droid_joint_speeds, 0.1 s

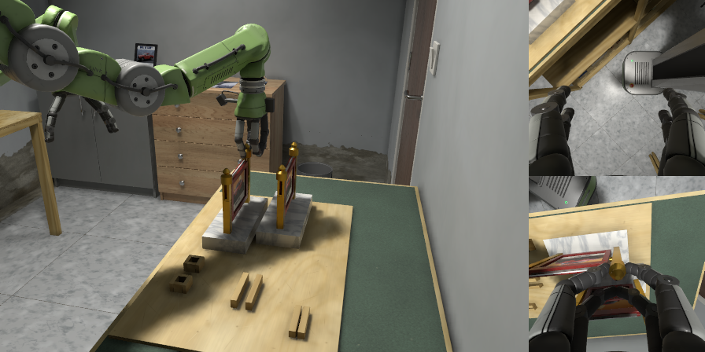R joints -8 39 15 53 129 136 100, 643 -116 179, 0 0 -100, 80 60 0, 17, tips 19 -16 146, 18 18 146, -18 4 142, -18 -6 142. L joints 1 -60 79 100 124 165 112, 307 128 222, -1 -30 -95, -100 2 0, 126, tips 18 74 147, 18 -74 147, -18 -74 147, -18 74 147. Torso joints 812. Base. Camera 58 -990 549, 54 75 -38, 82 -58 1

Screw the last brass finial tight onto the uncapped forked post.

[0.04, -0.17, -0.07, 0.43, -0.08, 0.23, 1.82, 0.98, 0.000, 0.000, 0.000, 0.000, 0.000, 0.000, 0.000, 0.000, 0.000, 0.000, 0.000, 0.000, 0.00, 0.00, 0.00, 0.00, 0.00, 0.00, 0.00, 0.00, 0.000, 0.000, 0.000, 0.000, 0.000, 0.000, 0.000, 0.000, 0.000, 0.000, 0.000, 0.000, 0.000, 0.000, 0.000, 0.00]
